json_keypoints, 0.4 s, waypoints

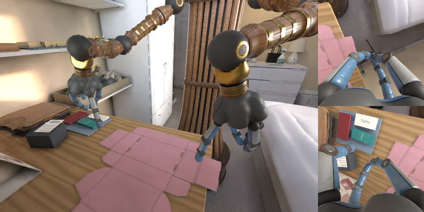R 740 -451 943, -19 -32 -93, 46 81 -37, 195, tips 0 -75 179, 10 0 179, 0 140 160, -10 0 179. L 772 196 945, -19 32 -93, -46 80 37, 130, tips 0 9 179, 13 0 181, 0 -140 161, -13 0 181. Base. Camera 1193 98 1235, -84 -35 -42, -38 92 -1
{"right": {"points": [762.6, -411.9, 1054.7, 690.5, -537.5, 983.7, 789.4, -364.0, 903.2], "thumb": [0.0, -74.6, 179.3], "index": [9.9, 0.0, 179.4], "middle": [0.0, 140.3, 160.4], "ring": [-10.0, 0.0, 178.7]}, "left": {"points": [794.6, 157.2, 1056.1, 737.4, 256.2, 972.8, 806.7, 135.7, 916.8], "thumb": [0.0, 9.3, 179.0], "index": [13.5, -0.4, 180.6], "middle": [0.0, -140.1, 160.8], "ring": [-13.5, -0.3, 180.6]}, "base": [0.0, 0.0, 0.000]}

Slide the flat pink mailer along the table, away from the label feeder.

{"right": {"points": [763.0, -412.1, 981.9, 690.8, -537.8, 911.2, 789.7, -364.4, 830.2], "thumb": [0.0, -74.5, 179.3], "index": [9.8, 0.0, 179.4], "middle": [0.0, 140.3, 160.3], "ring": [-9.7, 0.0, 179.3]}, "left": {"points": [794.1, 157.8, 983.2, 737.0, 257.0, 900.0, 806.3, 136.2, 843.8], "index": [10.1, 0.0, 179.2], "middle": [0.0, -139.8, 160.5], "ring": [-10.1, 0.0, 179.2]}, "base": [0.1, 0.0, 0.000]}
